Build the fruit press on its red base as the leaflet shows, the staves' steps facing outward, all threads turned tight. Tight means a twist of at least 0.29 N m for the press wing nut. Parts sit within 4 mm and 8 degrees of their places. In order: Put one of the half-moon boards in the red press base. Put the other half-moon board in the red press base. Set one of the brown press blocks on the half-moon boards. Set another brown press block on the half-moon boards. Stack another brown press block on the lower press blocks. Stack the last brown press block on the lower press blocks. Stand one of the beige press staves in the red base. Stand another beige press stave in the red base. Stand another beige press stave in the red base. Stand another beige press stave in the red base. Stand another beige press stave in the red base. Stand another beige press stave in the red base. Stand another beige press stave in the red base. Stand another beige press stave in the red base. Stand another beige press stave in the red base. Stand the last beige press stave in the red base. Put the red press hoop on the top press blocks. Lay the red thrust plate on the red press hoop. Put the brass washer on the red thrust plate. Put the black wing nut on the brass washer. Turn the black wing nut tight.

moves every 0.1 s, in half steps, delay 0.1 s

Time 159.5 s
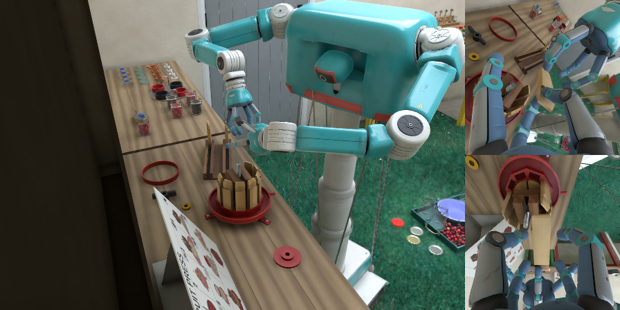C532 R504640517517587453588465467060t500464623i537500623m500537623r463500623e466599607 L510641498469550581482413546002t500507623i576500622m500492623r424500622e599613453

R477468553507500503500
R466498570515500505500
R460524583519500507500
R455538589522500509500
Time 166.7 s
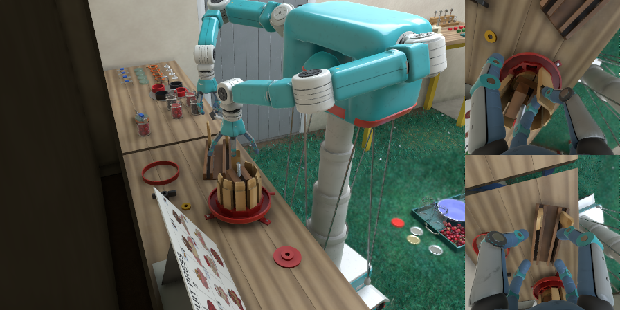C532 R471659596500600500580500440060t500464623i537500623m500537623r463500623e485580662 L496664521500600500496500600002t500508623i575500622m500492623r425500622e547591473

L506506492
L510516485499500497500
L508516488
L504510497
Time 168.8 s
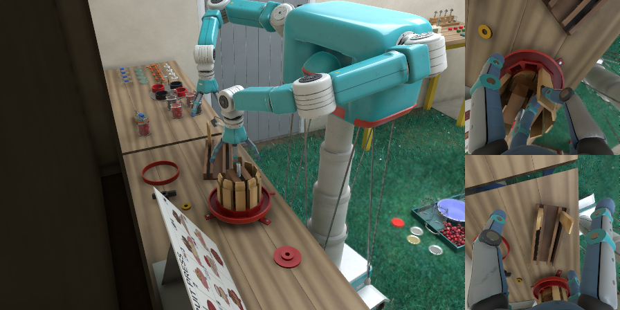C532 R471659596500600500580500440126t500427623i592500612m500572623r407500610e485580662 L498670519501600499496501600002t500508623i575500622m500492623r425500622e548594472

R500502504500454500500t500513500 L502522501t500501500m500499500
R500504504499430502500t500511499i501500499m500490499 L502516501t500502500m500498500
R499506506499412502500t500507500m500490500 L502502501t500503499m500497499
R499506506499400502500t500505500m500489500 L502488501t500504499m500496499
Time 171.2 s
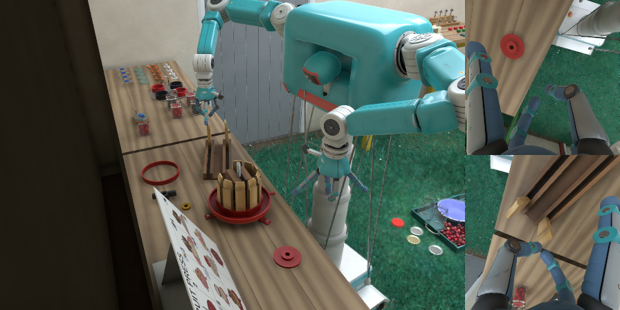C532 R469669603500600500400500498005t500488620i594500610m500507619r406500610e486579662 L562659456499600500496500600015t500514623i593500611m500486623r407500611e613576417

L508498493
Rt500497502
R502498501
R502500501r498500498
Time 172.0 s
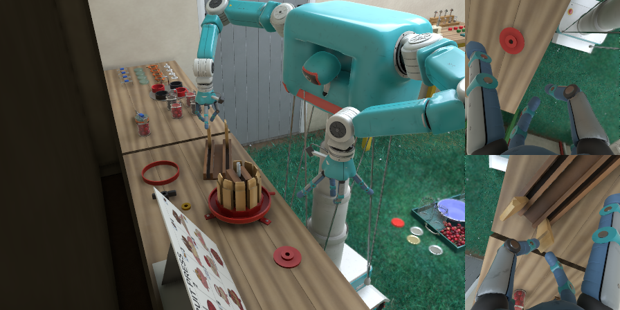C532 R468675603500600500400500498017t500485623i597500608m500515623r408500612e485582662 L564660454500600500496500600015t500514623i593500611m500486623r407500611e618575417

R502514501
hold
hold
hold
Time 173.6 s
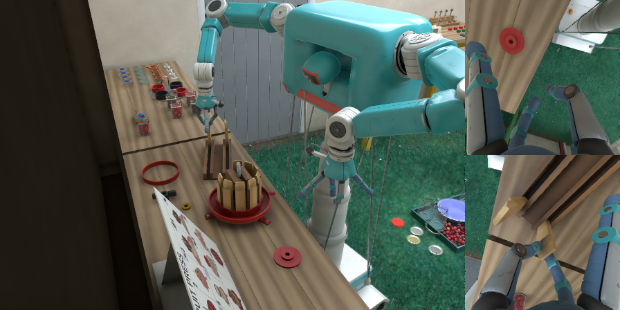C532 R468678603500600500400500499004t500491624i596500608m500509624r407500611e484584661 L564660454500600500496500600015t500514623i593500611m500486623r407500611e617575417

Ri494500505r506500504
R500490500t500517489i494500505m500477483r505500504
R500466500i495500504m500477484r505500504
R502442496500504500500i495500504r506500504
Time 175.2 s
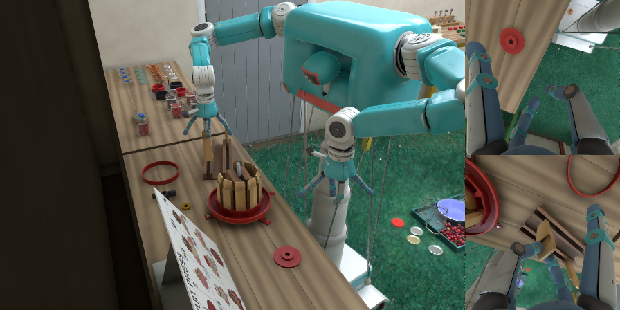C532 R472664552500600501516499599002t500492623i582500619m500507623r422500621e470598625 L563660454500600500496500600015t500514623i593500611m500486623r407500611e618575417

R514496398500606500500
R514498398500604500500
R518498398500606500500i496500502r501500500
R523498402500604500500
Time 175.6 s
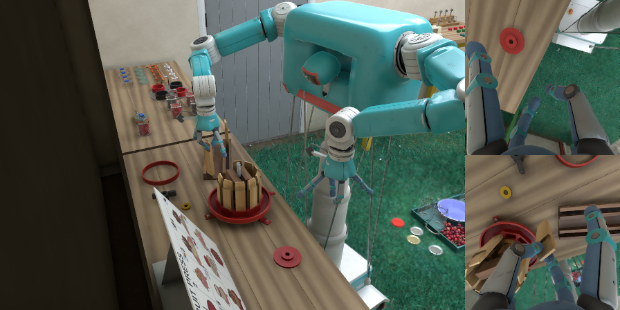C532 R475664529501600501581499558002t500492623i579500620m500507623r423500621e472605603 L563660454500600500496500600015t500514623i593500611m500486623r407500611e618575417

R530498406500604500500
R535500415502596501500r501500500
R531500435502574501500
R524500459499550502500
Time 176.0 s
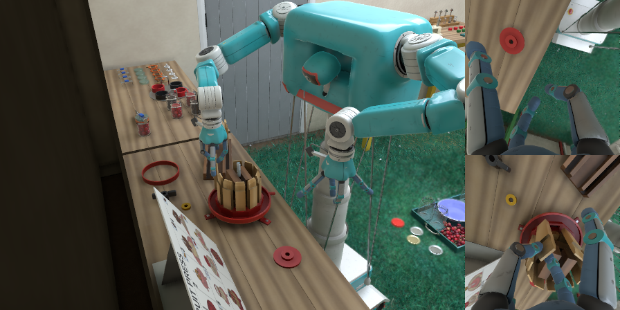C532 R481665509501600501599499490002t500492623i576500622m500507623r424500622e479608583 L563660454500600500496500600015t500514623i593500611m500486623r407500611e617575417

R513498482499526502500
hold
hold
R497502501501500498500
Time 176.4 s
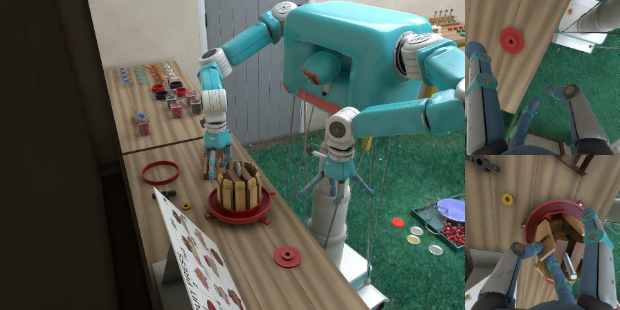C532 R483665505500600501596500473002t500492623i576500622m500507623r425500622e482609577 L563660454500600500496500600015t500514623i593500611m500486623r407500611e617575417

R498506499504500495500
R500508500
R500508500
R502510501
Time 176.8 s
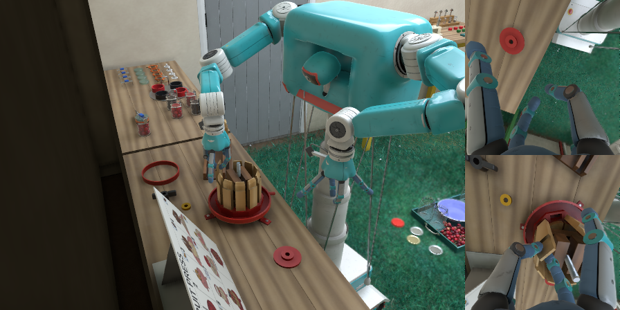C532 R482667505503600503596498473002t500492623i576500622m500507623r425500622e482609576 L563660454500600500496500600015t500514623i593500611m500486623r407500611e617575417

R502510501
hold
hold
hold
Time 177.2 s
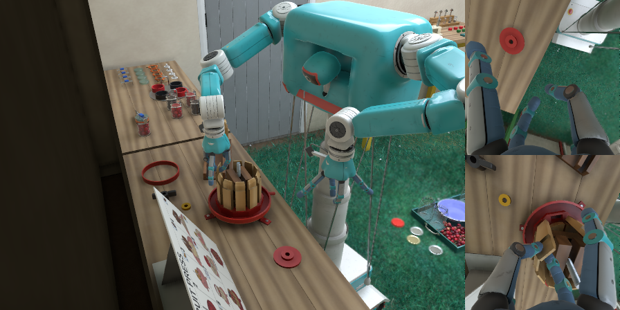C532 R482669505503600503596498473002t500492623i576500622m500507623r425500622e483610576 L563660454500600500496500600015t500514623i593500611m500486623r407500611e617575417

hold
hold
hold
hold
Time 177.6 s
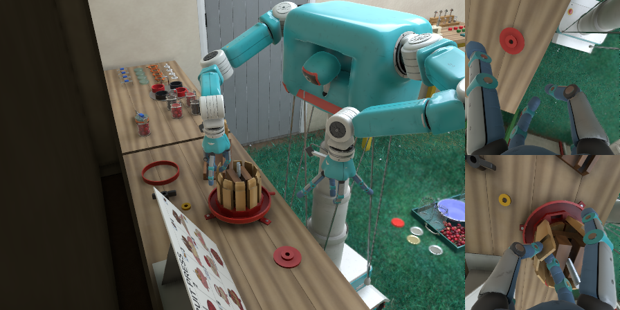C532 R482669505503600503596498473002t500492623i576500622m500507623r425500622e483610576 L563660454500600500496500600015t500514623i593500611m500486623r407500611e618575417

R502512501t500509495m500488493
R502526501t500501500m500499500
R502520501t500498500m500501500
Rt500497500m500502500
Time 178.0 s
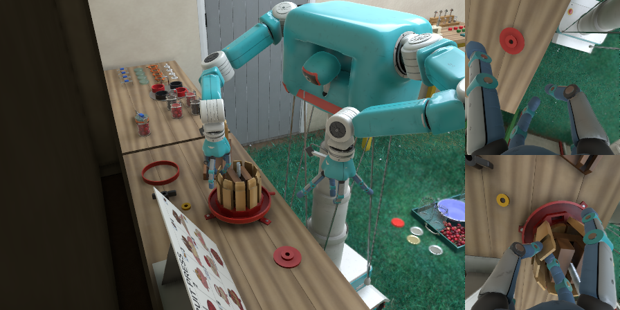C532 R482672505503600503596498473004t500491623i576500622m500509624r425500622e484611575 L563660454500600500496500600015t500514623i593500611m500486623r407500611e618575417

R501488503t500496499m500503499
R501476503m500504499
R501458503i503500499m500504500r497500499
R501446507500494500500t500499500i511500494r489500494
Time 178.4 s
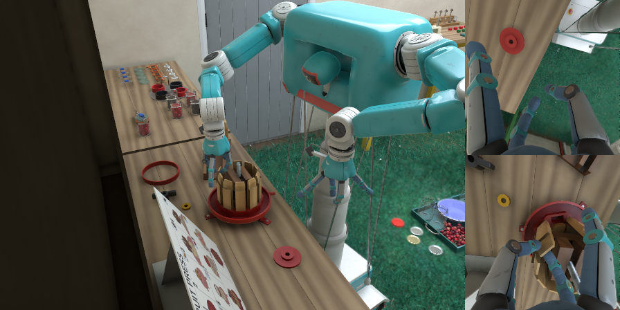C532 R482670505503600503596498473011t500487623i576500622m500511623r425500622e483611576 L563660454500600500496500600015t500514623i593500611m500486623r407500611e617575417

R495458529500472500500i515500491r486500492
R489480555496446500500i514500491r486500492
R486494580494422499500i510500493m500501500r488500492
R483498596494404499500t500499500i507500494r492500494
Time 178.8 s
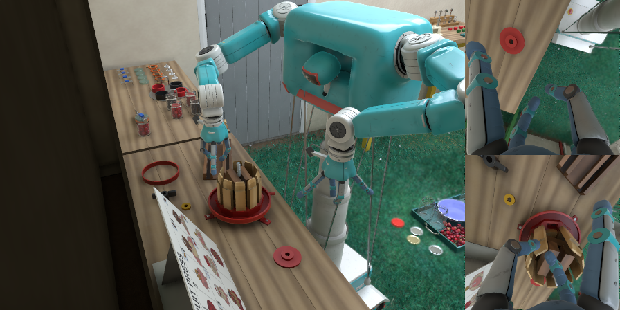C532 R481663513502600501600498501014t500486623i590500614m500513623r410500614e478607582 L563660454500600500496500600015t500514623i593500611m500486623r407500611e617575417

R481498604493396501500
R481498604492394503500i503500497r498500498
R481498604492394503500i502500498
R481498604492394503500i502500498r498500498
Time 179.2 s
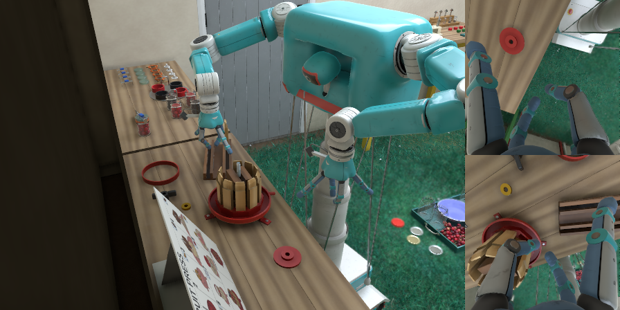C532 R477663535501600497571501571015t500485623i592500612m500514623r406500610e471605605 L563660454500600500496500600015t500514623i593500611m500486623r407500611e618575417

R486498602493394505500r497500497
R493498603492392507500i504500496
R500498602494394508500
R507498601493394510500r498500498
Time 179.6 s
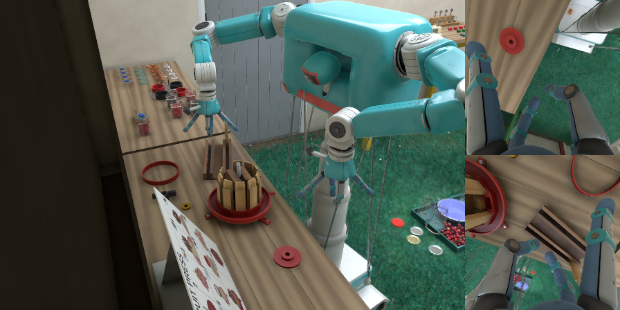C532 R474663558501600493499507600015t500485623i591500613m500514623r406500610e471598630 L563660454500600500496500600015t500514623i593500611m500486623r407500611e618575417

R515498598493394510500
R521498599492394512500
R530498599494396513500
R536500600493396514500
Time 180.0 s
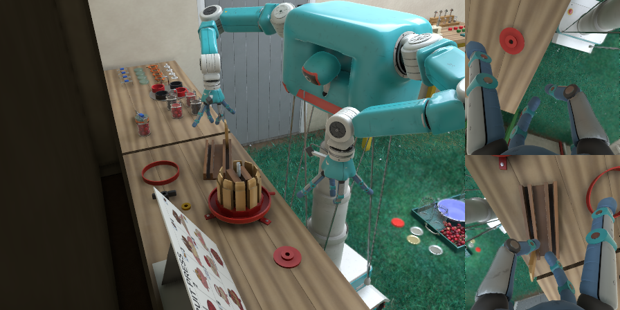C532 R478663579500599488428508569015t500485623i592500612m500514623r406500611e478588651 L563660454500600500496500600015t500514623i593500611m500486623r407500611e617575417

R536504591493400514500
R532508580494412513500r498500498
R522524555497440510500
R510534529499468506500
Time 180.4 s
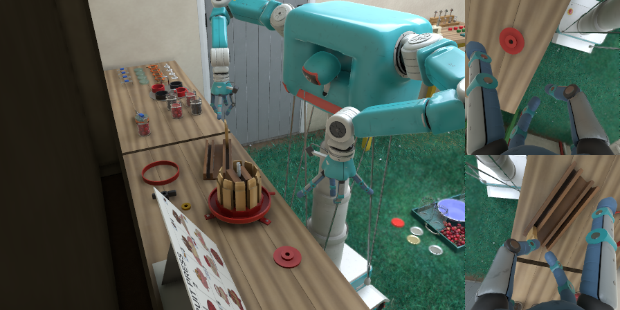C532 R485665598500599484400501508015t500485623i592500612m500514623r407500611e490576667 L564659454500600500496500600015t500514623i593500611m500486623r407500611e617575417

R504526511499486502500
Rr498500498
hold
hold
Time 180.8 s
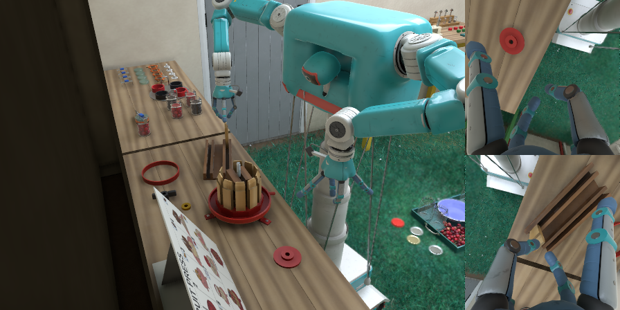C532 R486669600500599484400500498015t500485623i592500612m500514623r408500612e491577669 L563660454500600500496500600015t500514623i593500611m500486623r407500611e617575417

R502518501t500499500m500501500r496500496
R500538500
R500540500
R503530499
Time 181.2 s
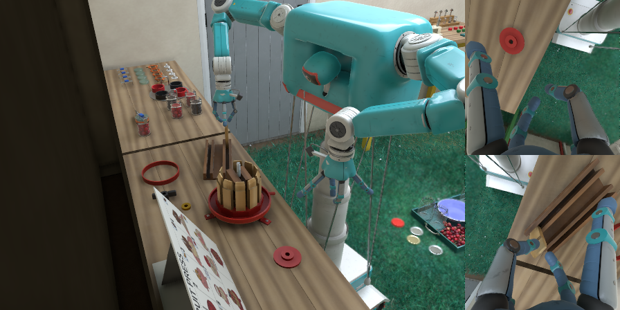C532 R486675600500599484400500498017t500485623i592500612m500515623r408500612e490580668 L564660454500600500496500600015t500514623i593500611m500486623r407500611e617575417

R503516499
hold
hold
hold
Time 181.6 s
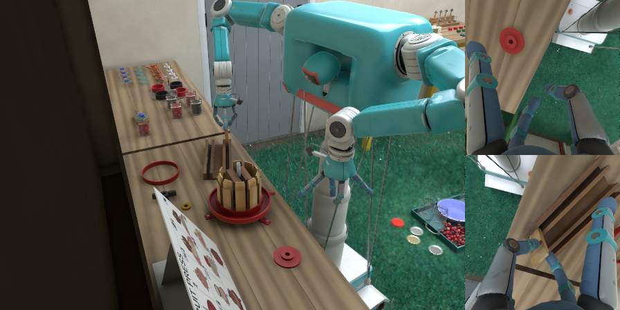C532 R486678600500599484400500498017t500485623i592500612m500515623r408500612e490584667 L564660454500600500496500600015t500514623i593500611m500486623r407500611e618575417

Rt500501500m500499500
Rt500504500m500495500
hold
Rt500504500m500495500
Rt500504500m500495500
Rt500504500m500495500
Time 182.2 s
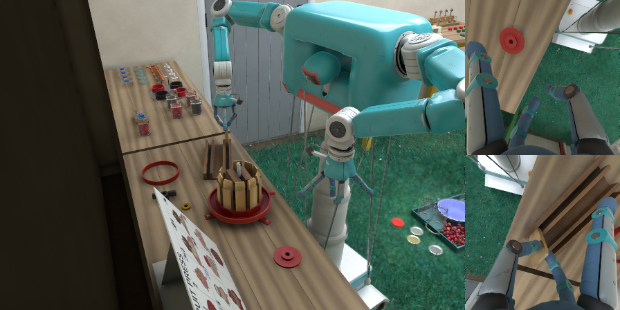C532 R486678600500599484400500498009t500488623i592500612m500511623r408500612e490584667 L564660454500600500496500600015t500514623i593500611m500486623r407500611e618575417

Rt500504500m500495500
Rt500503498m500493496
Rt500509494i502500499m500485490r498500498
Rt500515490i499500501m500477483r501500501
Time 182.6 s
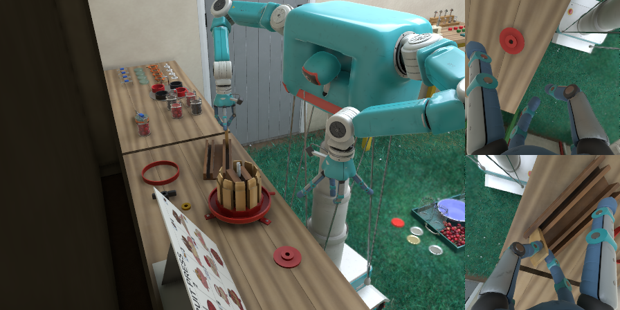C532 R486678600500599484400500498005t500491624i592500612m500509624r408500612e490584667 L564660454500600500496500600015t500514623i593500611m500486623r407500611e617575417

Rt500516489i496500503m500477483r504500503
R502476501t500516490i494500504m500478484r504500503
R502448501i494500504r504500503
R501434489502518496500i494500504r504500503
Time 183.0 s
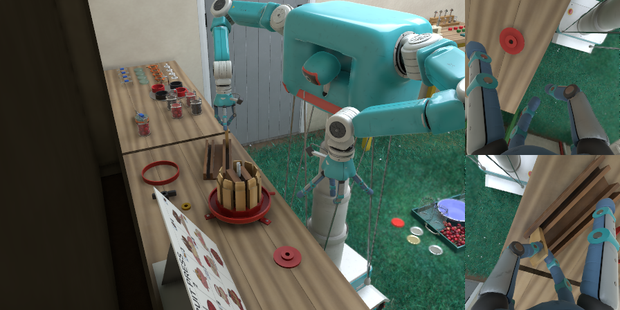C532 R486678600500599484400500498002t500491622i591500613m500507623r411500614e490583668 L564660454500600500496500600015t500514623i593500611m500486623r407500611e617575417

R500438471504542491500i494500504r504500503e489480486
R497458450506568487500i494500503r502500501e471510468
R497480432508592484500e458542453
R499494424510604483500i496500502e451558436
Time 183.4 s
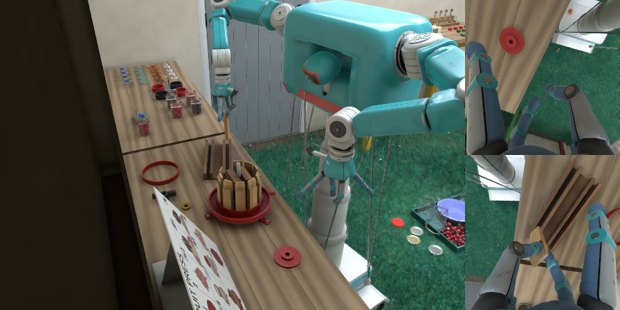C532 R486664594501599486404505527002t500491622i583500619m500507623r415500618e488579665 L564660454500600500496500600015t500514623i593500611m500486623r407500611e617575417

R500496422510608485500i495500502
R500498422511608487500
R499498424511608487500
R499496424512608488500
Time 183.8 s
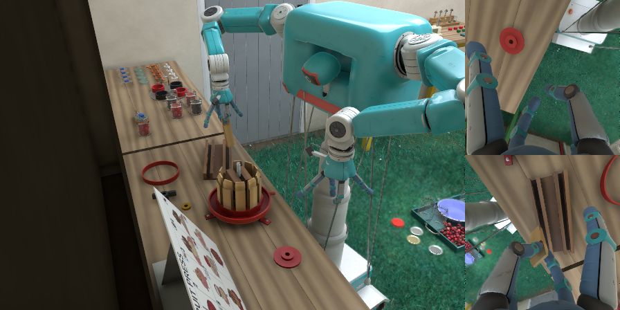C532 R485664579503600491444509582002t500491622i578500621m500507623r419500620e478591651 L563660454500600500496500600015t500514623i593500611m500486623r407500611e618575417

R499496424513608491500
R499496424512610493500
R499498424513608495500
R499498424513608495500e492526412
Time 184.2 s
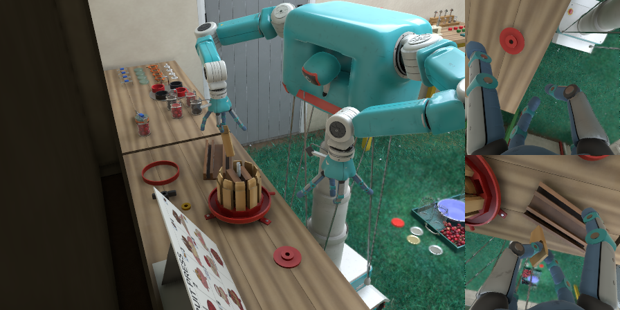C532 R485664560506600497531501595002t500491622i576500621m500507623r419500620e473602633 L563660454500600500496500600015t500514623i593500611m500486623r407500611e618575417

R501498425515608496500e497524414
R501496425514608498500
R503496424516608499500
R505496425517608502500
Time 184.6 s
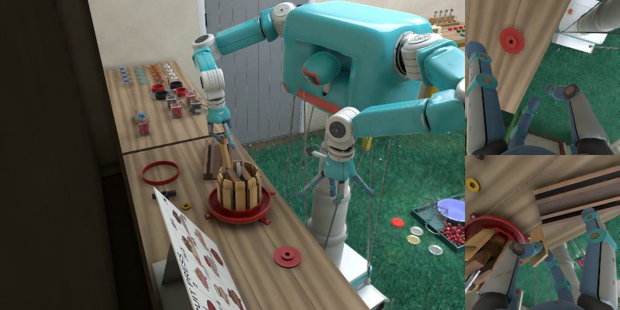C532 R484664546508600502585492552002t500491622i576500621m500507623r419500620e472608614 L563660454500600500496500600015t500514623i593500611m500486623r407500611e618575417

R508498424517610502500
R513498426518608504500
R516496430517606506500
R517496442515590505500
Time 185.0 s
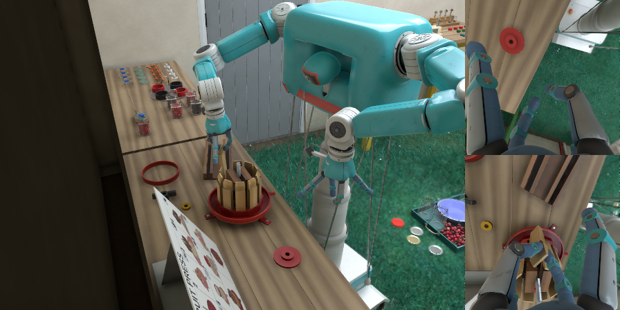C532 R485664529511599506596491473002t500491622i576500621m500507623r419500620e476611595 L563660454500600500496500600015t500514623i593500611m500486623r407500611e617575417

R516496457512568503500
R511498477507538503500
hold
R502496501500502500500
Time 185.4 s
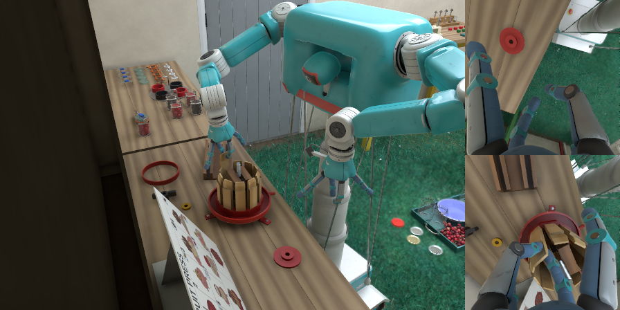C532 R488664518513599510564500423002t500491622i576500621m500507623r419500620e480612584 L563660454500600500496500600015t500514623i593500611m500486623r407500611e617575417

hold
hold
R505502498497500501500
R510508494493500501500
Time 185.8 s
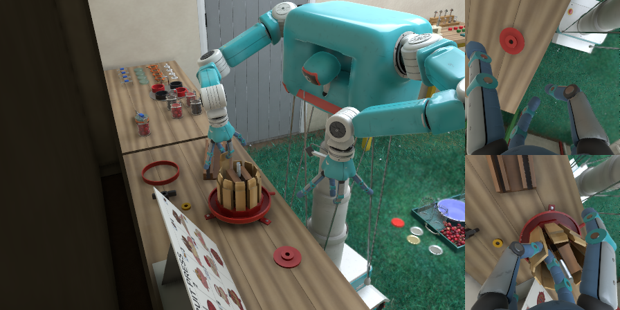C532 R489664517513599510562500422002t500491622i576500621m500507623r419500620e480612584 L563660454500600500496500600015t500514623i593500611m500486623r407500611e618575417

R510512494
R507510499
R504510502
R502510501
